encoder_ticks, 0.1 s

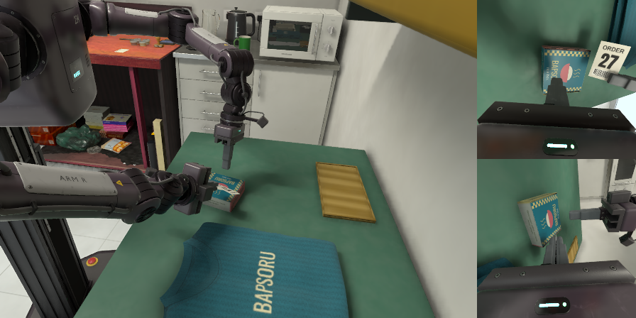R joints 75 77 -121 123 6 0 -31, 436 -134 98, 52 70 -49, 28 40 87, 0. L joints 85 15 -97 78 -72 9 125, 483 -25 89, -13 -24 -96, -47 -84 27, 0. Torso joints 741. Base. Camera 403 -744 568, 13 83 -53, 99 -13 4
2904,2925,667,3449,2118,2046,1694,0,3013,2216,944,2940,1232,2156,3470,0,741,0,0,2048

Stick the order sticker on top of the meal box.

2885,2861,673,3441,2106,2051,1676,0,3013,2216,944,2940,1232,2155,3471,0,741,0,0,2048
